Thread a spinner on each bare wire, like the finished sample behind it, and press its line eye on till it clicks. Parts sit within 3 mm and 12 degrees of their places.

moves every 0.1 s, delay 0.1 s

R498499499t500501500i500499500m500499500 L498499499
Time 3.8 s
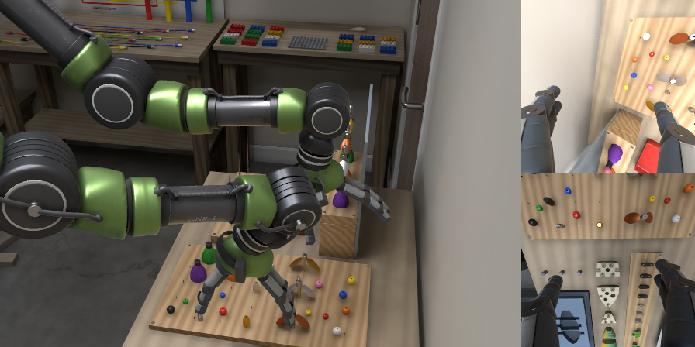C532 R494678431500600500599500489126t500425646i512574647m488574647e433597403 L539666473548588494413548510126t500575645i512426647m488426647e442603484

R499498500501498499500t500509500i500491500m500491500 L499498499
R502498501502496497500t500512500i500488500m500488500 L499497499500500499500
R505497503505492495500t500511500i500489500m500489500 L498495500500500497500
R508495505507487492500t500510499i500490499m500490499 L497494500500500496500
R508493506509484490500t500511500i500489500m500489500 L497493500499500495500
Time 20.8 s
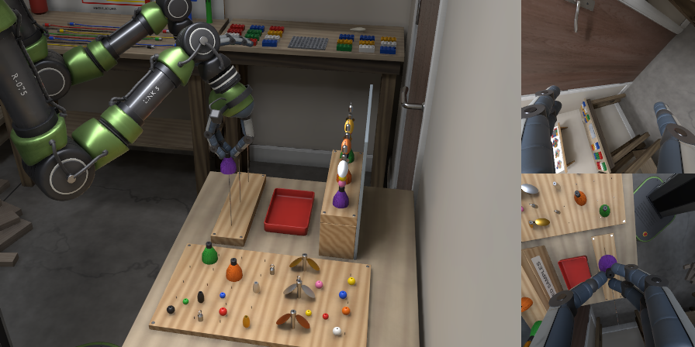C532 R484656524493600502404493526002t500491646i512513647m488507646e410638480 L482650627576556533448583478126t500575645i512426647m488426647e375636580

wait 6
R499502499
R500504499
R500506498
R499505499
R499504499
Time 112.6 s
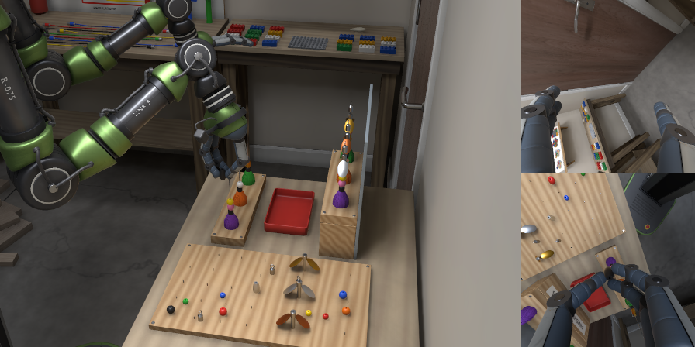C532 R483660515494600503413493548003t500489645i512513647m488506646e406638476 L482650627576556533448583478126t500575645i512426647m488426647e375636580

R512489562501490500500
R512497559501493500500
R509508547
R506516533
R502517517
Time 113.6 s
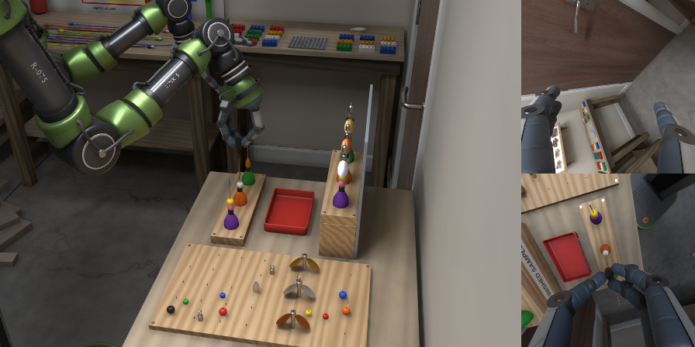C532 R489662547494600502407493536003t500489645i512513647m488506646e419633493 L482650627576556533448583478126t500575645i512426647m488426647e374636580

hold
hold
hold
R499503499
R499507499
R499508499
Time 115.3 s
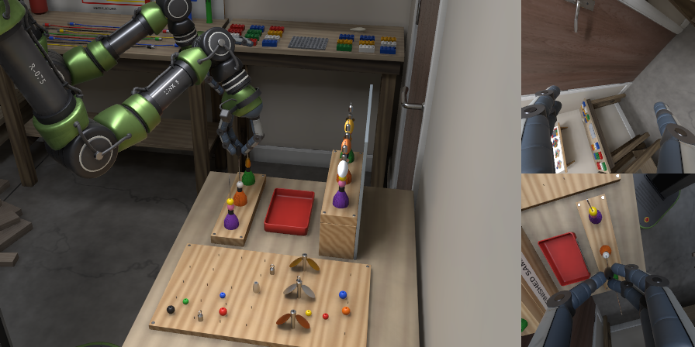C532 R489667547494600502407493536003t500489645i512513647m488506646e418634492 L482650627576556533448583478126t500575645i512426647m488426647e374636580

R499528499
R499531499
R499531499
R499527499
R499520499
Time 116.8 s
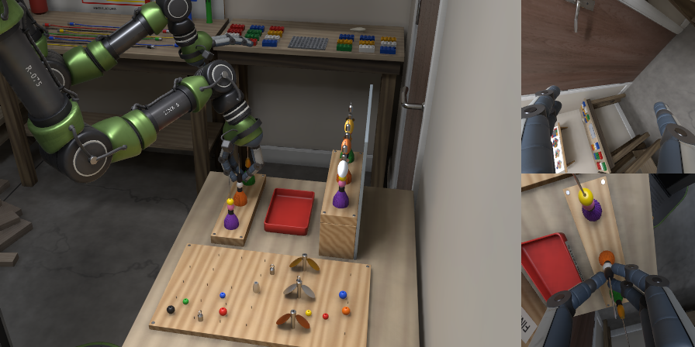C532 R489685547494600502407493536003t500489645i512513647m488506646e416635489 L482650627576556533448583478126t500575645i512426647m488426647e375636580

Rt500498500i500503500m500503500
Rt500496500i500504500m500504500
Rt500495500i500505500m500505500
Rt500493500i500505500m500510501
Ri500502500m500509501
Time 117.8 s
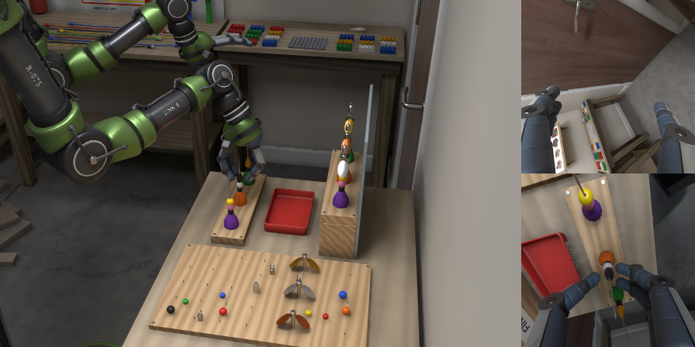C532 R489685547494600502407493536021t500480646i512519647m488518647e416635489 L482650627576556533448583478126t500575645i512426647m488426647e375636580

R499472499
R499460499
R499451496
R499448490
R498454476500503500500
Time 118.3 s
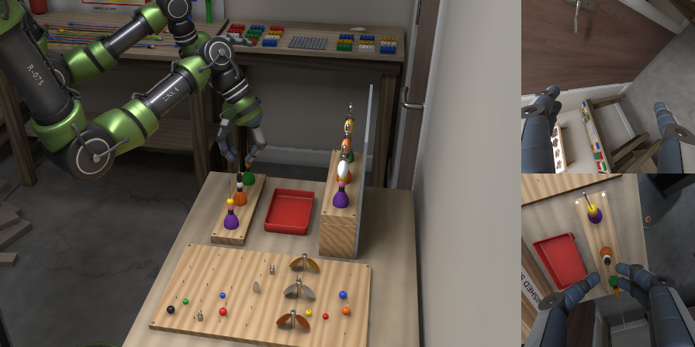C532 R489670546494600503407493536022t500480646i512519647m488519646e417634490 L482650627576556533448583478126t500575645i512426647m488426647e374636580

R496464462500507500500
R495479449499513500500
R495491443499517500500
R495502440499521499500
R495508440499522499500
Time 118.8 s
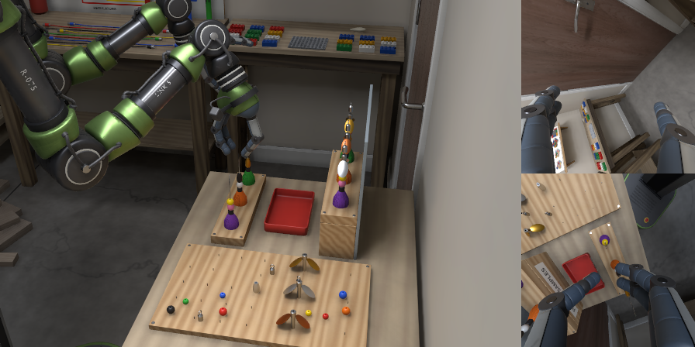C532 R488658527495600503414494551022t500480646i512519647m488519646e415636485 L482650627576556533448583478126t500575645i512426647m488426647e374636580

R495513441498522499500
R495516443498522499500
R495519444498522499500
R495521444498522499500
R495523444498522499500
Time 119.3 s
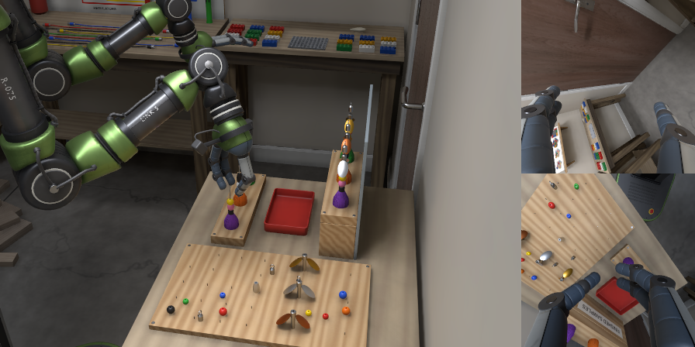C532 R486665501497600503436496577022t500480646i512519647m488519646e406638475 L482650627576556533448583478126t500575645i512426647m488426647e375636580

R495525445498522499500
R495526446498522499500
R495528448498522499500
R495530449498522499500
R496531450498522499500
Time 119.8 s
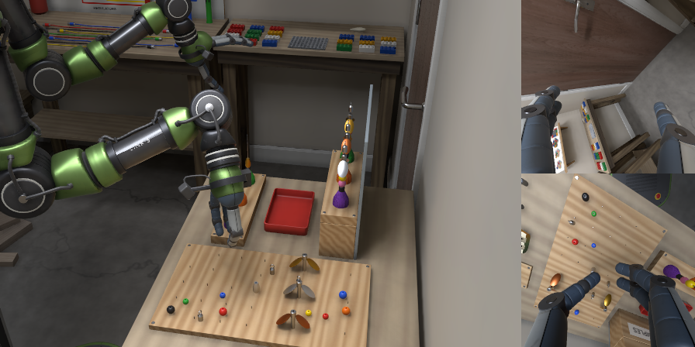C532 R485677476499600502466498594022t500480646i512519647m488519646e398639470 L482650627576556533448583478126t500575645i512426647m488426647e375636580

R496533453498518500500
R496533459499512500500
R497530471499506500500
R498524482
R498517491
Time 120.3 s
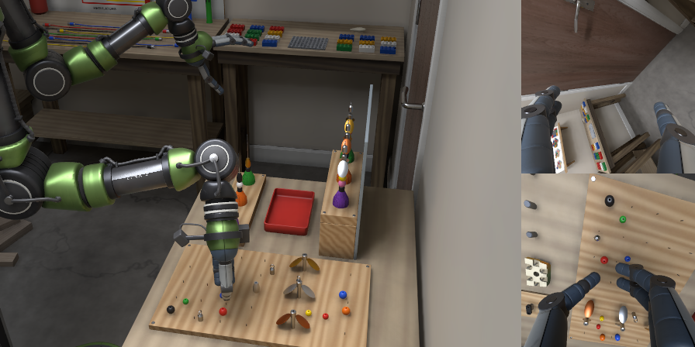C532 R484692458499600500487500599022t500480646i512519647m488519646e396639469 L482650627576556533448583478126t500575645i512426647m488426647e375636580

R498511496
R499506500
R499503500
R500501500
hold
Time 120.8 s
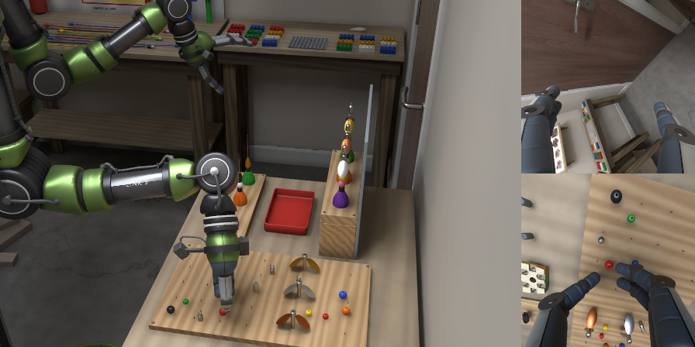C532 R484696457500600500487500599022t500480646i512519647m488519646e395639469 L482650627576556533448583478126t500575645i512426647m488426647e375636580

R499500500
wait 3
R499504500
R499509500
R499514500
R499515500
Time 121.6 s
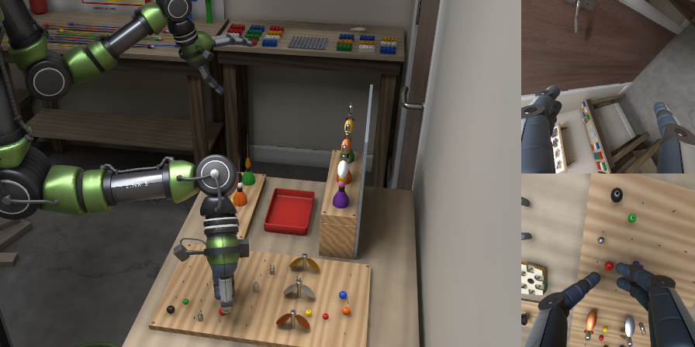C532 R484697457500600500487500599022t500480646i512519647m488519646e395639469 L482650627576556533448583478126t500575645i512426647m488426647e375636580

R499513500
R499509500
R499505500
hold
hold
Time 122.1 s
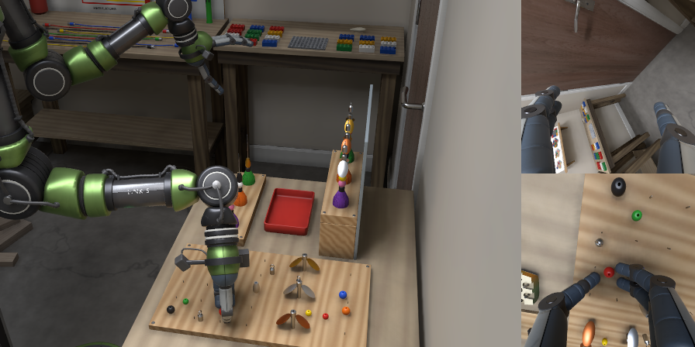C532 R484703457500600500487500599022t500480646i512519647m488519646e396639469 L482650627576556533448583478126t500575645i512426647m488426647e375636580

hold
Rt500505500i500494500m500495500
hold
Rt500505500
Rt500505500i500494500m500495500
Rt500505500i500494500m500495500
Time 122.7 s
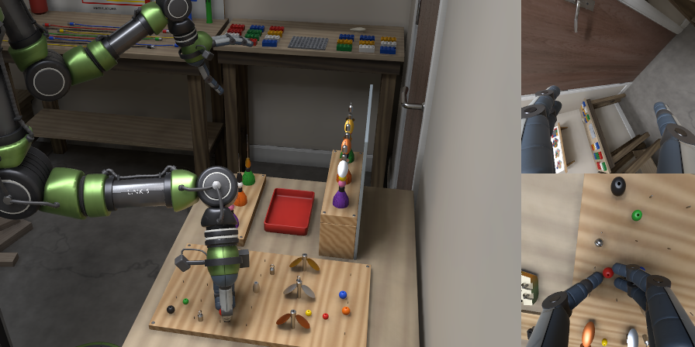C532 R484703457500600500487500599013t500485646i512514647m488515647e396639469 L482650627576556533448583478126t500575645i512426647m488426647e375636580

Rt500501500i500499500m500495500
Ri500499499m500495500
Rm500495500
Rm500495500
Rt500503499i500497499m500499499
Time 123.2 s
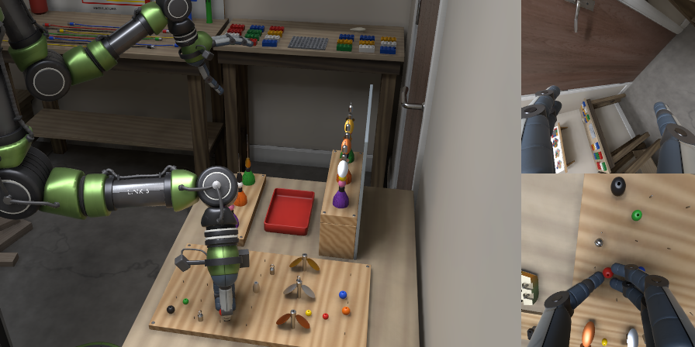C532 R484703457500600500487500599008t500486646i512513647m488508647e396639469 L482650627576556533448583478126t500575645i512426647m488426647e375636580

hold
Ri500496499
R499499500
R499497500
R499493500
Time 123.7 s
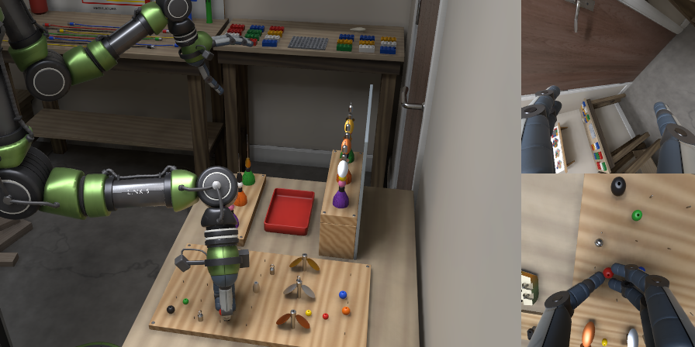C532 R484703457500600500487500599006t500487646i512513647m488507646e396639469 L482650627576556533448583478126t500575645i512426647m488426647e375636580

R500488500
R500479506
R501466516
R502457529500499500500
R503455541500497500500
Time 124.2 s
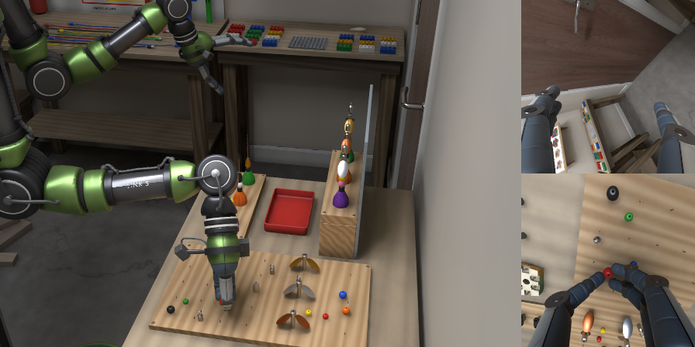C532 R484696459500600500487500599006t500487646i512513647m488507646e396639469 L482650627576556533448583478126t500575645i512426647m488426647e375636580

R504458550501492500500
R505462555501487500500
R505465557502483501500
R505468559502481501500
R504470560502480501500
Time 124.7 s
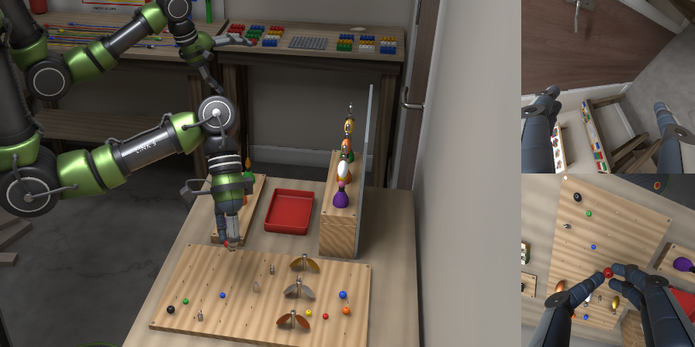C532 R486677481500600500474500596006t500487646i512513647m488507646e401639471 L482650627576556533448583478126t500575645i512426647m488426647e375636580

R505472561502480501500
R505474561502481501500
R505476562501481501500
R505477562501481500500
R506479563502480500500
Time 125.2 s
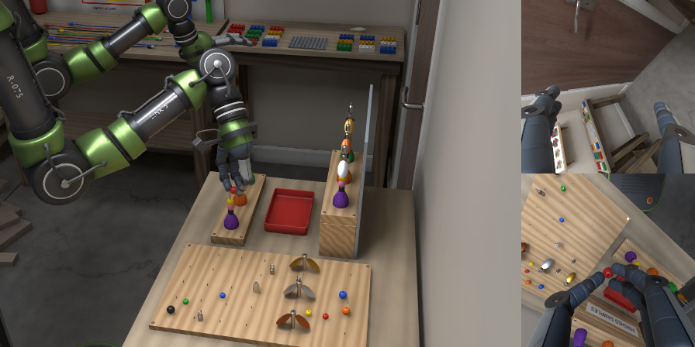C532 R488665509498600501446498584006t500487646i512513647m488507646e411638479 L482650627576556533448583478126t500575645i512426647m488426647e375636580

R505481564502480501500
R505483564502481501500
R505485565501481501500
R506487565501481501500
R506492565501483501500
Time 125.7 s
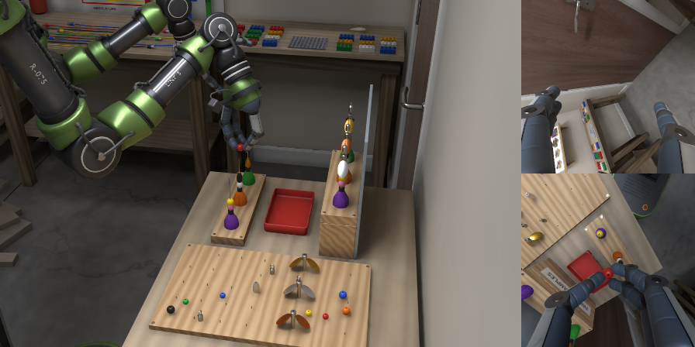C532 R491657538497600502423496564006t500487646i512513647m488507646e421633493 L482650627576556533448583478126t500575645i512426647m488426647e375636580

R506497565502487500500
R505505557502492500500
R503513545
R502517528
R500515514
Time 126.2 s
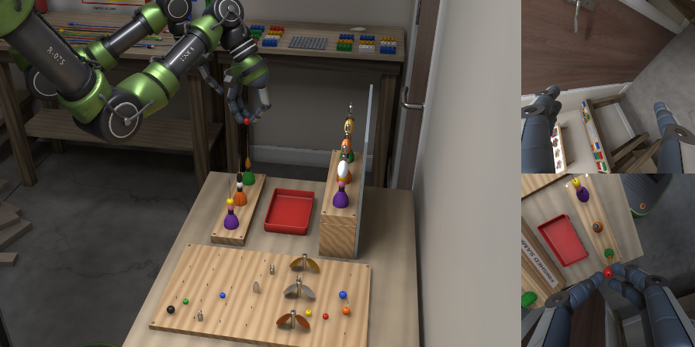C532 R493657565495600502413495548006t500487646i512513647m488507646e428625508 L482651627576556533448583478126t500575645i512426647m488426647e374636580

R500510504
R499506500
R499503498
hold
hold
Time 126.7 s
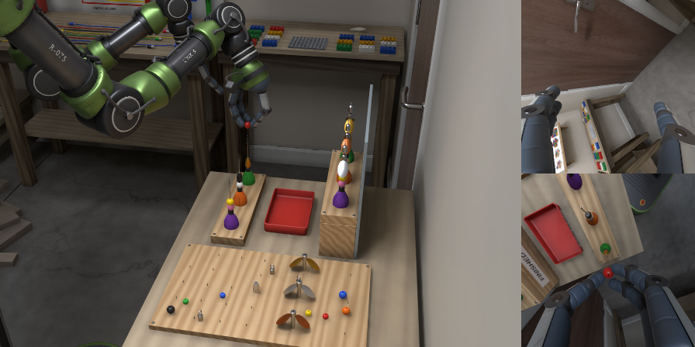C532 R493662569495600503413494548006t500487646i512513647m488507646e428624510 L482650627576556533448583478126t500575645i512426647m488426647e374636580

hold
hold
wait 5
R499505498
R498510498
R498511498
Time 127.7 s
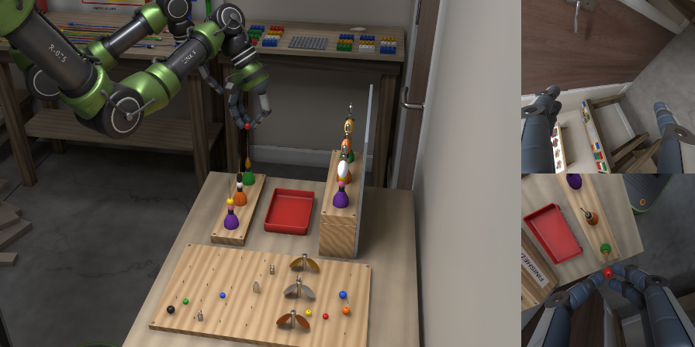C532 R493663569495600503413494549006t500487646i512513647m488507646e428624510 L482650627576556533448583478126t500575645i512426647m488426647e374636580

R498507499
R499505499
R499504499
R499504499
R499503499
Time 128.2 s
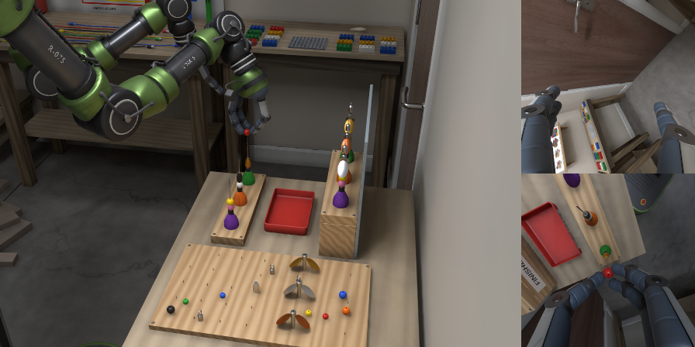C532 R493667569495600503413494549006t500487646i512513647m488507646e428625509 L482650627576556533448583478126t500575645i512426647m488426647e374636580

hold
R500500499
hold
hold
hold
R499508499
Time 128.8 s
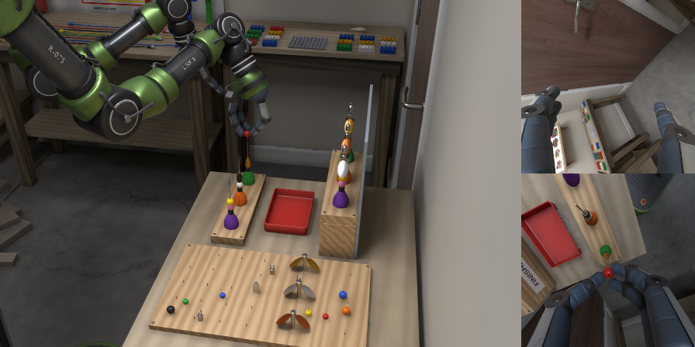C532 R493667569495600503413494549006t500487646i512513647m488507646e428625509 L482650627576556533448583478126t500575645i512426647m488426647e374636580

R499517499
R499528499
R499533499
R499532499
R499526499
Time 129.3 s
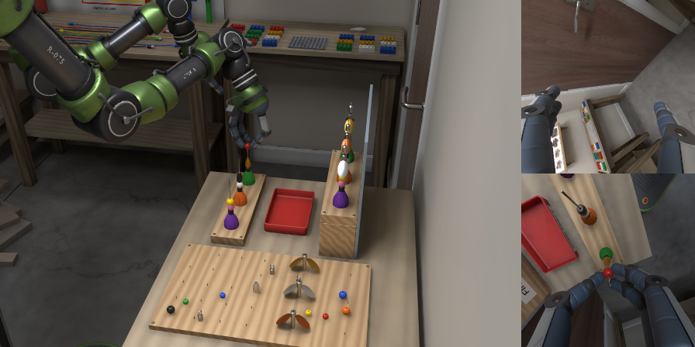C532 R493678569495600503413494549006t500487646i512513647m488507646e427625508 L482650627576556533448583478126t500575645i512426647m488426647e374636580

R499516499
hold
hold
hold
Rt500501500i500498499
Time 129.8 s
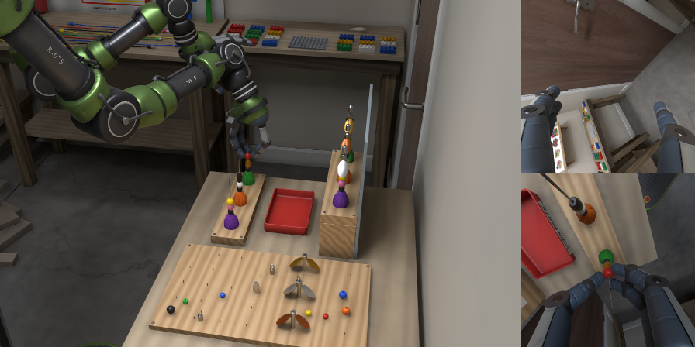C532 R493683569495600503413494549006t500487645i512513647m488507646e427625508 L482650627576556533448583478126t500575645i512426647m488426647e374636580

Rt500500501i500499500
Rt500498500i500502500m500502500
Rt500497500i500503500m500503500
Rt500496499i500504500m500505500
Rt500495500i500505500m500508501
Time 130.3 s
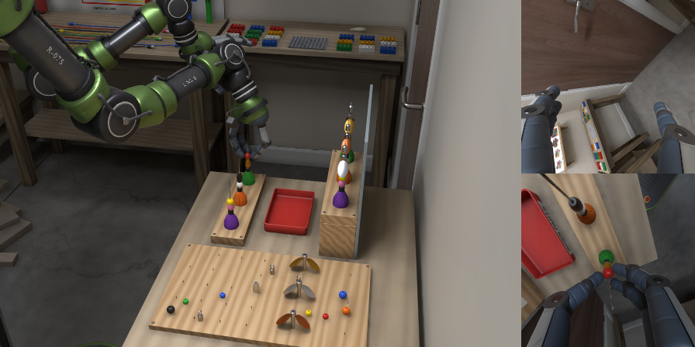C532 R493683569495600503413494549010t500485646i512515647m488509646e427625508 L482651627576556533448583478126t500575645i512426647m488426647e374636580

Rt500497500i500503500m500508501
hold
hold
Ri500500499
R499495499
R499489499
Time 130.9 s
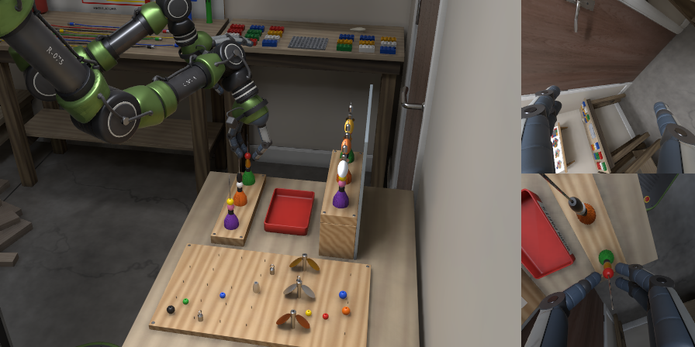C532 R493683569495600503413494549020t500481646i512518647m488517647e427626508 L482650627576556533448583478126t500575645i512426647m488426647e374636580

R499477499
R500463499
R500452497
R500449493
R500455481
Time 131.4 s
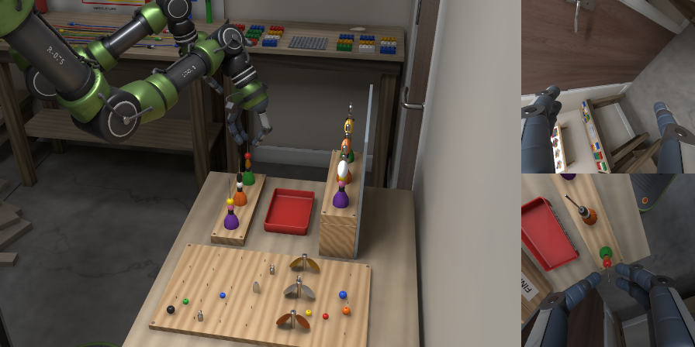C532 R493672569495600503413494548020t500481646i512518646m488517647e427625508 L482650627576556533448583478126t500575645i512426647m488426647e374636580

R501466464499499500500
R502480448
R502492439500498500500
R502500436
R502506436500498501500
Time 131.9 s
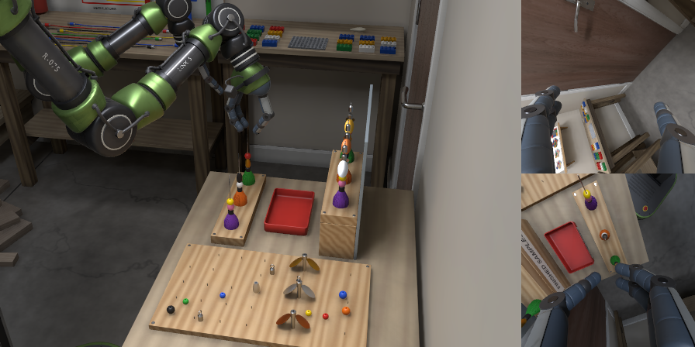C532 R494658553496600503412495547020t500481646i512518646m488517647e425629500 L482651627576556533448583478126t500575645i512426647m488426647e374636580

R503510437500498501500
R503514438499498500500
R502516438499498500500
R502518439500498500500
R502519439500498500500
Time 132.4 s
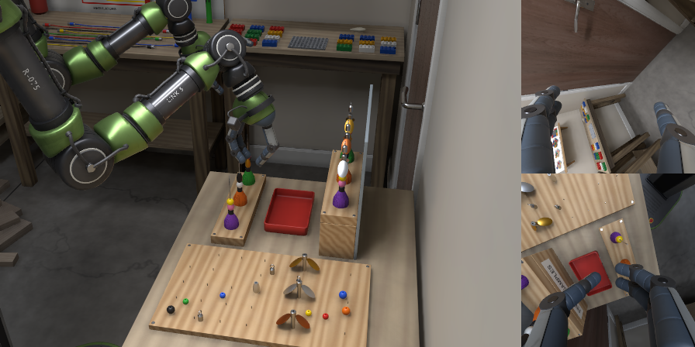C532 R496663525495600503411494545020t500481646i512518646m488517647e417636484 L482650627576556533448583478126t500575645i512426647m488426647e374636580

R502521440500498500500
R501522440500498500500
R502524441500498500500
R502526442500498500500
R502528444499498500500
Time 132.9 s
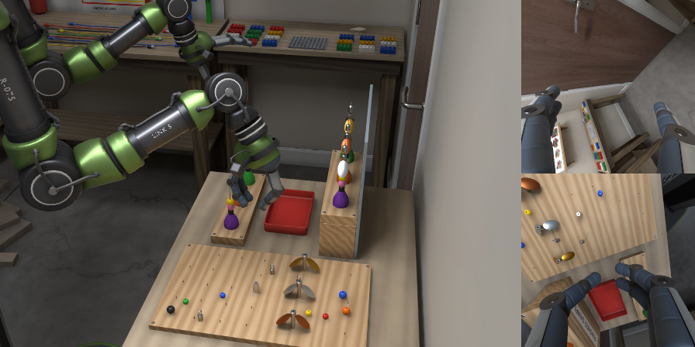C532 R498673498494600503409493542020t500481646i512518646m488517647e407638473 L482650627576556533448583478126t500575645i512426647m488426647e375636580

R501531448499498500500
R501533453
R500534465
R500532480500499499500
R499526492
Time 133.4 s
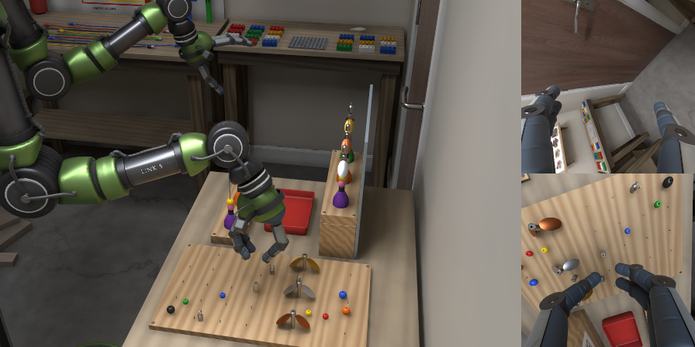C532 R499687475493600503408492539020t500481646i512518646m488517647e401639470 L482650627576556533448583478126t500575645i512426647m488426647e375636580

R499518498
R499510500
R499506500
hold
R499501500
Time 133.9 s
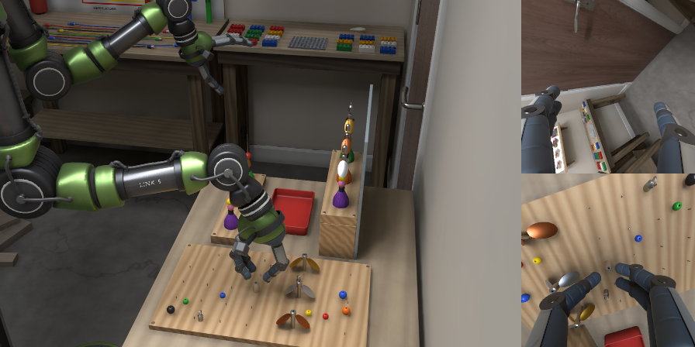C532 R499695473494600503408493539020t500481646i512518646m488517647e400639470 L482650627576556533448583478126t500575645i512426647m488426647e375636580

hold
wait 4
R499499500
R499499501
hold
hold
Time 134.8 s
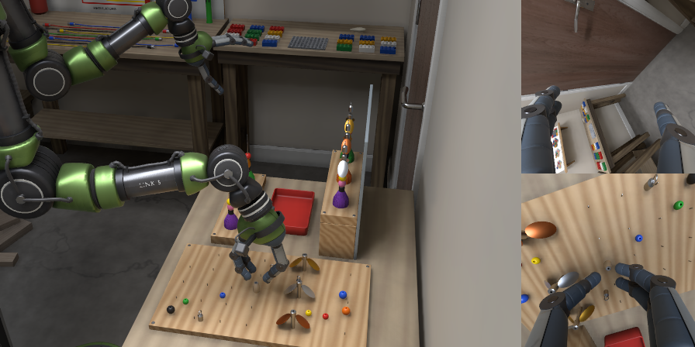C532 R499696474494600503408493539020t500481646i512518646m488517647e400639470 L482650627576556533448583478126t500575645i512426647m488426647e375636580

hold
R499504500
R499509500
R499514500
R499515500
R499513500
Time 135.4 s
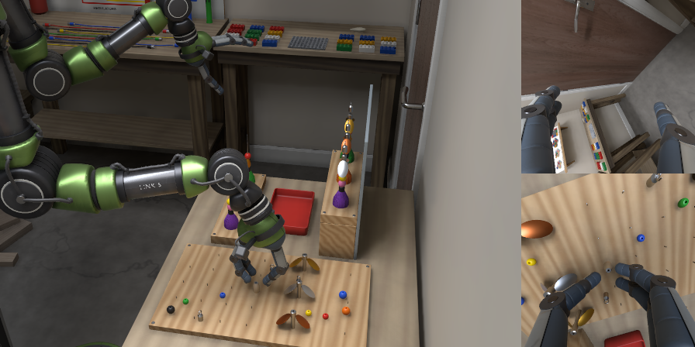C532 R499698474494600503408493539020t500481646i512518646m488517647e400639470 L482650627576556533448583478126t500575645i512426647m488426647e375636580

R499509500
R499505499
hold
hold
hold
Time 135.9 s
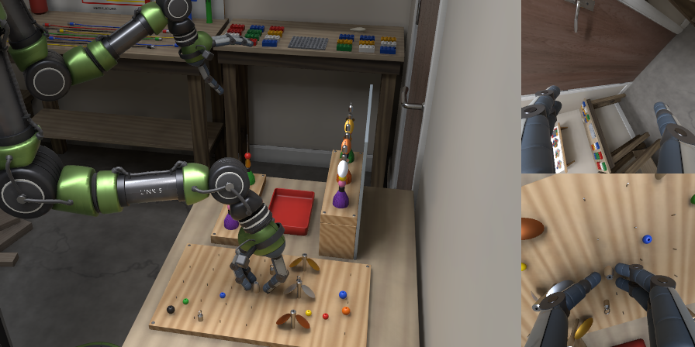C532 R499702474494600503408493539020t500481646i512518646m488517647e400639470 L482650627576556533448583478126t500575645i512426647m488426647e375636580

Rt500505500i500496500m500495500
hold
Rt500506500i500496500m500495500
Rt500506500i500496500m500494500
Rt500505500i500496500m500495500
Rt500506500i500495500m500494500
